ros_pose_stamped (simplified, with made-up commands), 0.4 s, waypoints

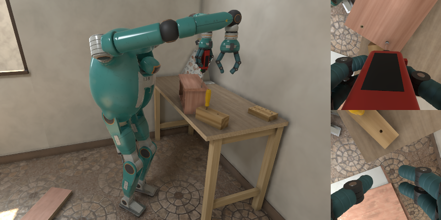R 563 38 1095, 2 1 -100, 93 37 2, 30, tips 0 -24 146, 12 23 147, -12 23 147. L 402 191 1083, -1 -3 -100, 54 84 -3, 34, tips 0 25 143, 12 -27 146, -12 -26 146. Base. Camera 713 -1000 1325, -39 83 -41, 90 43 1
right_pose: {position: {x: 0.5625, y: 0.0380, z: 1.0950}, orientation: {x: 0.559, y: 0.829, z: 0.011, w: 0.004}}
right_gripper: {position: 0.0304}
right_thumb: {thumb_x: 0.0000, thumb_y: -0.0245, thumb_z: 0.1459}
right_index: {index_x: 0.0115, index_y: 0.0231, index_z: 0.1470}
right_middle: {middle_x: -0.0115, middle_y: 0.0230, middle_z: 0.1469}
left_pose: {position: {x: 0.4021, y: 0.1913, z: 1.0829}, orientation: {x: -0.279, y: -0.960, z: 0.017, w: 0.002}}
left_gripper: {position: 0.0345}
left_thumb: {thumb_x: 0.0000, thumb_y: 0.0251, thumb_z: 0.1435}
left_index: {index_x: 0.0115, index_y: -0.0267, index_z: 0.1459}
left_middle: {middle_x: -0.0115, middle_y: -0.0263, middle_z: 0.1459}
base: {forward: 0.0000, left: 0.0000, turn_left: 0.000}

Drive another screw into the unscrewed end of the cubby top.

right_pose: {position: {x: 0.5639, y: 0.0384, z: 1.0947}, orientation: {x: 0.560, y: 0.829, z: 0.010, w: 0.004}}
right_gripper: {position: 0.0307}
right_thumb: {thumb_x: 0.0000, thumb_y: -0.0251, thumb_z: 0.1454}
right_index: {index_x: 0.0115, index_y: 0.0238, index_z: 0.1463}
right_middle: {middle_x: -0.0115, middle_y: 0.0238, middle_z: 0.1462}
left_pose: {position: {x: 0.4014, y: 0.1922, z: 1.0671}, orientation: {x: -0.284, y: -0.959, z: 0.019, w: 0.007}}
left_gripper: {position: 0.0197}
left_thumb: {thumb_x: 0.0000, thumb_y: -0.0190, thumb_z: 0.1171}
left_index: {index_x: 0.0115, index_y: 0.0122, index_z: 0.1288}
left_middle: {middle_x: -0.0115, middle_y: 0.0123, middle_z: 0.1287}
base: {forward: 0.0002, left: 0.0000, turn_left: 0.000}
